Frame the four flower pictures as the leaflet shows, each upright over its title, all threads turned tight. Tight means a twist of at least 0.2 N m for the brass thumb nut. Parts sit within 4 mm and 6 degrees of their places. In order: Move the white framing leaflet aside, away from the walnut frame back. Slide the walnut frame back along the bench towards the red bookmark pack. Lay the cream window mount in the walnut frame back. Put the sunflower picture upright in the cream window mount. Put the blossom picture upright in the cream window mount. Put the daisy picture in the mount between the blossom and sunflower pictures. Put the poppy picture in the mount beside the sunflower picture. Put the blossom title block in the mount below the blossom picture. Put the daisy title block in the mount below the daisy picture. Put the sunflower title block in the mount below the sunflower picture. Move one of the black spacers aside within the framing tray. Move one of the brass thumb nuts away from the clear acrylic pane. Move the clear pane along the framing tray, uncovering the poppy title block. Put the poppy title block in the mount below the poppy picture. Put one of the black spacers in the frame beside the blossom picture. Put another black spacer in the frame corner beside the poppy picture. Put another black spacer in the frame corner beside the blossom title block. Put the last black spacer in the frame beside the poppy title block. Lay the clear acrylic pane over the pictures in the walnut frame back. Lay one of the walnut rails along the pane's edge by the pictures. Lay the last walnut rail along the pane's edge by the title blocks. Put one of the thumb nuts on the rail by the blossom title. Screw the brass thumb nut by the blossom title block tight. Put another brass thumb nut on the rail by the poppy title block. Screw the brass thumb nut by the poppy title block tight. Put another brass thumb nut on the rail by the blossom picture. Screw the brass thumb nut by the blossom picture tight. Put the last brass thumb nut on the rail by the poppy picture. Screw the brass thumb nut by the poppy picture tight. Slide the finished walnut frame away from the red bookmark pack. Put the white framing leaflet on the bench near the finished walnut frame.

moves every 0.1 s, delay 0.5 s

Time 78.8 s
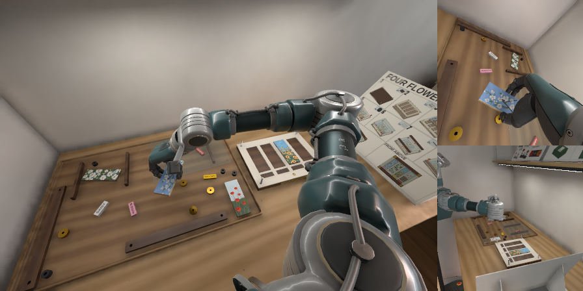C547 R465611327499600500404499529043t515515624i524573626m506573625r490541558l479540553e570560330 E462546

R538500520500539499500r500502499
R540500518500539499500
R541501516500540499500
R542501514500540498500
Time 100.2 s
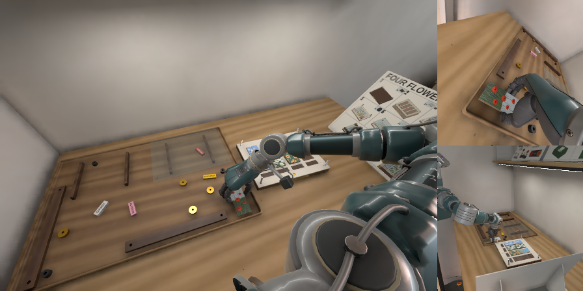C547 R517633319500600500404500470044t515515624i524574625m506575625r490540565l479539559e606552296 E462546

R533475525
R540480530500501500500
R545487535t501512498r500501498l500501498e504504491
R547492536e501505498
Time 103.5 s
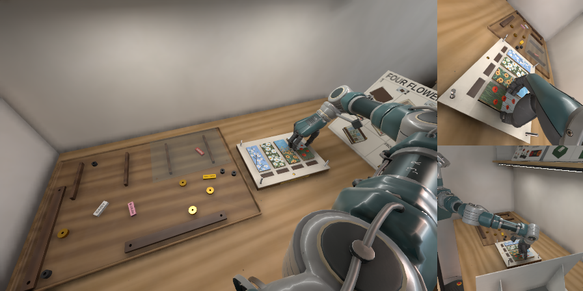C547 R586628371499600503403500474043t515516624i524574625m506574625r490543556l478541551e601555303 E462546

Rt500499500i500501500m500501500
Rt500499500i500502500
Rt500499500i500503500m500502500
Rt500499500m500502500
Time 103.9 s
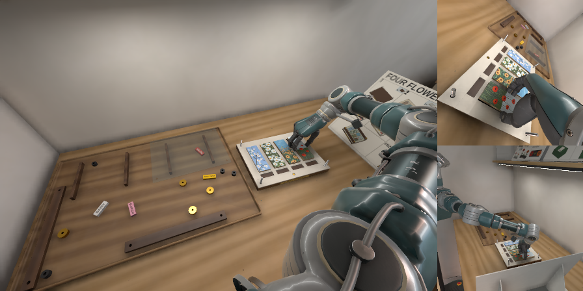C547 R586628371499600503404500474043t516516624i523574625m506574625r490543556l478541551e601555304 E462546

Rt500499500i500502500m500502500
Rt500500499i500502500
Rt500501500i500502500
R498500498
R498499498
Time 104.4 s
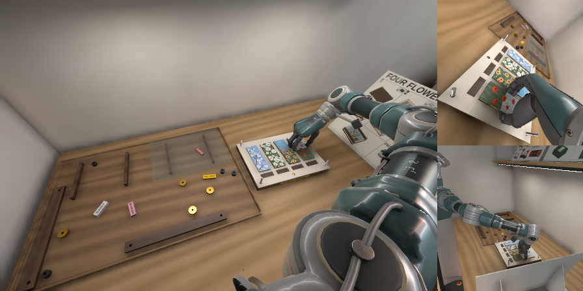C547 R587628371499600502404500473047t516513624i524575625m506576625r490543556l478541551e600555304 E462546

R501499499
R504499500
R502499499i500501500m500502500r500499502l500499501
R498499498m500501500
Ri500501500l500500501
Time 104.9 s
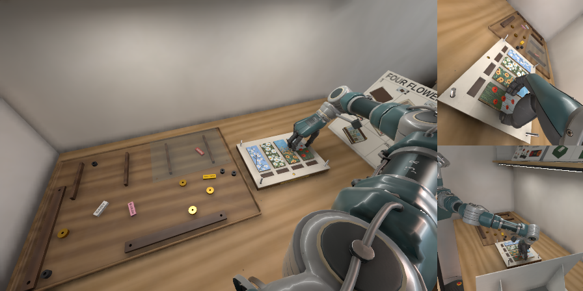C547 R586628371499600502404500473049t516513624i524577625m506577625r490543556l478541551e600555304 E462546

Rr500500501l501500501
Rr500500501l501500501
hold
R499497498l500500501
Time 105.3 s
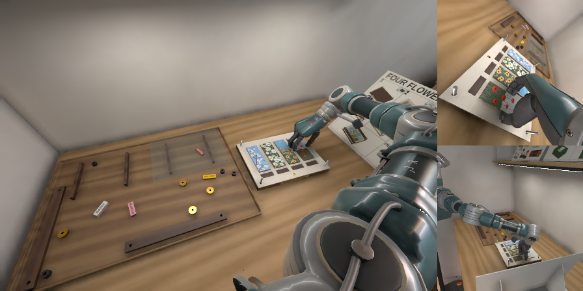C547 R587628372499600502404500473049t516514624i524578625m506578625r490542556l478541551e600555304 E462546

R499488498
R500477499r500500502l500500502
R500473498m500501500
R499474498r500500502
R499484499r500500502l501498503
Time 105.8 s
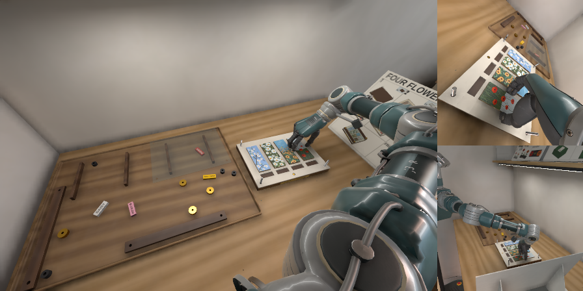C547 R587628371499600502404500473050t516514624i524579625m506579625r490542558l478541552e600555304 E462546

R499494499l501498503
Rr500500502l501499504
Rr500500502l500500502
hold
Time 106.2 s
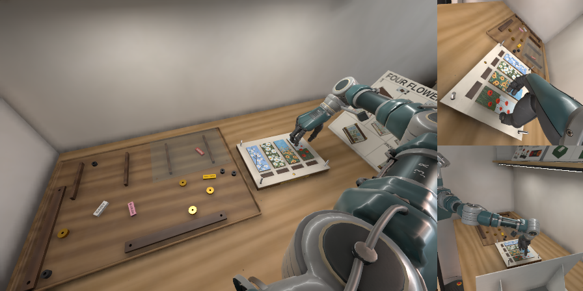C547 R587619371499600503404500473050t516514624i524579625m506579625r490542560l478541554e602554302 E462546

Rt499498501i499504501m500495499r500499501
Rt499490502i497513502m499483489r500499501l501500500
Rt500481500i495521500m499470471
Rt500479498i494519498m501471458r500500501l501500501
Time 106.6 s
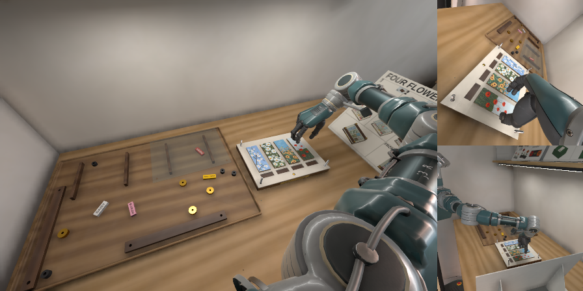C547 R587617371499600503404500473051t516514624i524579625m506580625r490542563l479539558e602554301 E462546

Rt500485497i494512497m501486466r500500502l500500501
Ri498505498m501496485
Ri498502499m500498493
Ri499501500m500499496
hold
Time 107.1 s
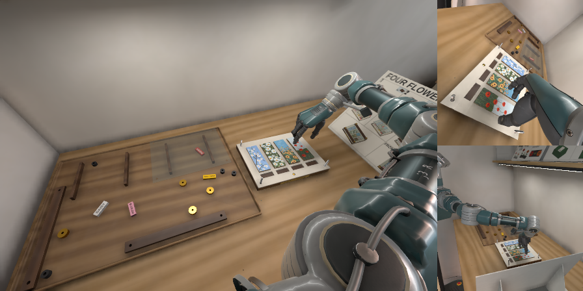C547 R587617371499600502404500473058t515503626i521594627m505559611r490541565l479539559e602554301 E462546

R494496496500501500500t500510502i500489502
R484491492500503500500t500516502i500488502e507501491
R471487487500507500500t500515501i500489500e512501482
R457488481500511500500t500511500e514501477
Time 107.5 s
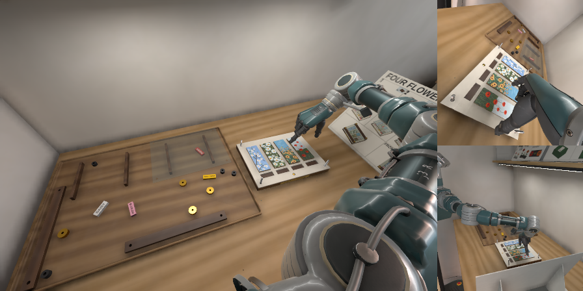C547 R587617371499600502404500473071t515488623i516605624m506544578r490541566l479539560e602554301 E462546

R447490477500513500500t500503500e514499476
R442494475500514501500t500502500i500504499e510499479
R439496474500514501500t500507500i500497501m500500498r500500499l500500499e508499483
R438499473500515501500t500500499i500498500m500500499l501500500
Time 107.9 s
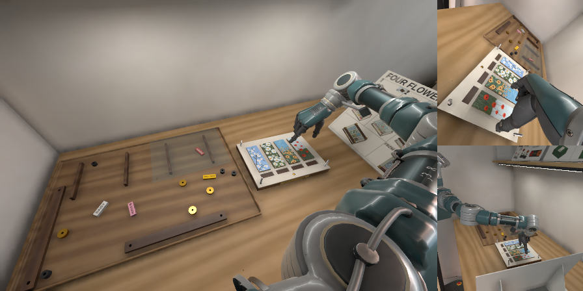C547 R584615370500600502403500475056t515497625i515593627m506544575r490541566l479539560e604554299 E462546

R437499474500515501500t500499500i500496500
R438500474499515501500m500500501
R438500474499515501500t500503500
R438500473500515501500t500501500
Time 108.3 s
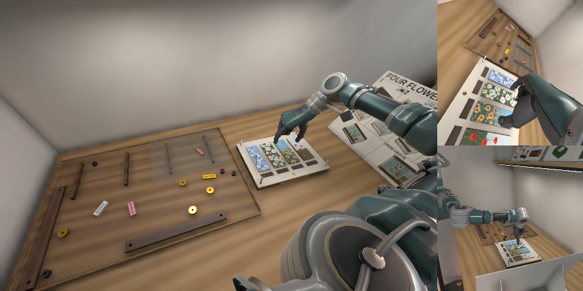C547 R563611362500600502400501493046t515506625i515591625m506544575r490541566l479539560e609554289 E462546

R437499473500515500500t500501500i500498500e490501523
R437499473500515500500t500498500i500499500e483505532
R438499474500515501500t500499500e477507539
R438500474499515501500
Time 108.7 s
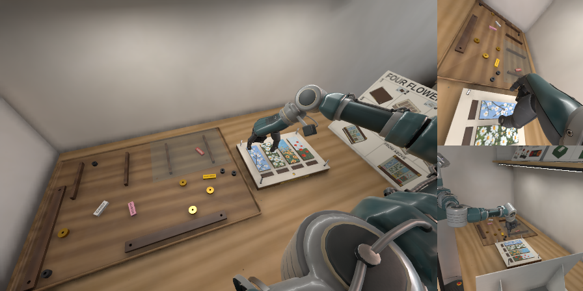C547 R537611351501600502401501515043t515507625i515587626m506544574r490541566l479539560e610552287 E462546

R438500474500516501500
R439500474500516500500
R439499474500516500500e433514553
R438499474500515500500e423511549
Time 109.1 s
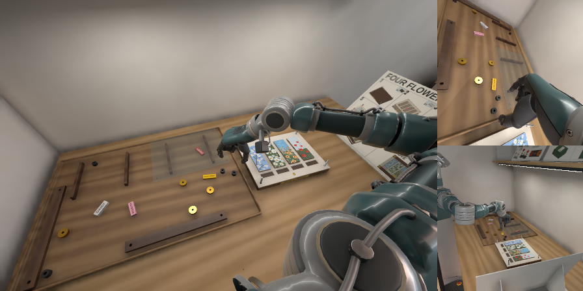C547 R514611342501600501406501533041t515509625i515586626m506544574r490541566l479539560e605552297 E462546

R438500474500515501500e413511539
R439503474501515500500e410514529
R441507474501515500500e410514517
R444513475500514500500e416516505
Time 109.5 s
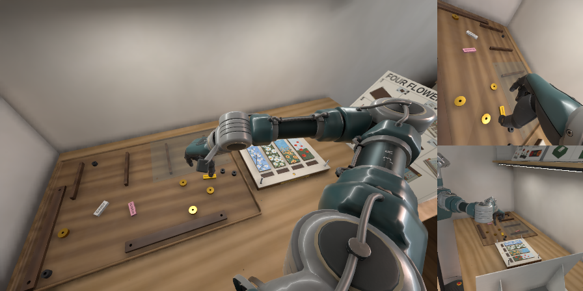C547 R484611330501600501417500556041t515508625i515586626m506544574r490541566l479539560e587557319 E462546

R450517478500512501500e431518497
R461521482500509501500e447517492
R473523487500506500500
R485521492501504500500
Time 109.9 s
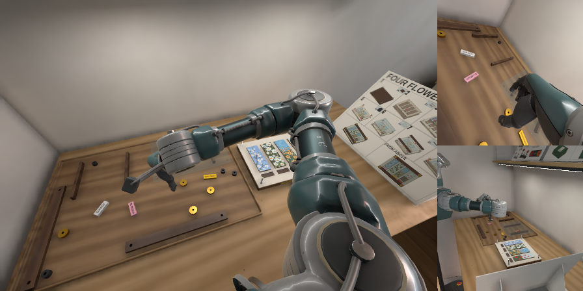C547 R461611320500600500429500571041t515508625i515586626m506544574r490541566l479539560e550563336 E462546

R493516496
R498507498
hold
hold
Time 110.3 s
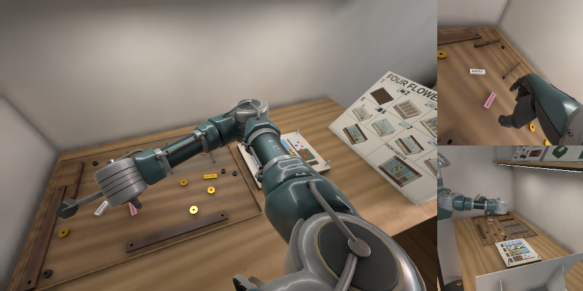C547 R437619310500600500446500584041t515508625i515586626m506544574r490541566l479539560e520569336 E462546

hold
R498508497
R497515497500501500500
R498517497
